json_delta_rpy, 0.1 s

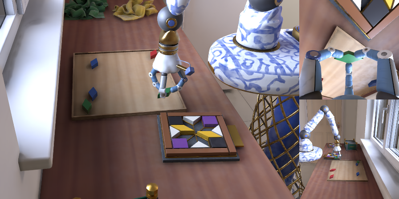R 395 92 59, 0 0 -100, 100 9 1, 31, tips 0 -24 132, 20 11 132, -21 11 132. Base. Camera 640 1050 667, -17 -82 -54, -98 18 3

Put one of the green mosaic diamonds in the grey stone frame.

{"arm": {"position": {"x": -1.9, "y": 24.1, "z": -0.8}, "rotation": {"roll": 0.0, "pitch": 0.2, "yaw": -2.6}, "grip": 0.12}}
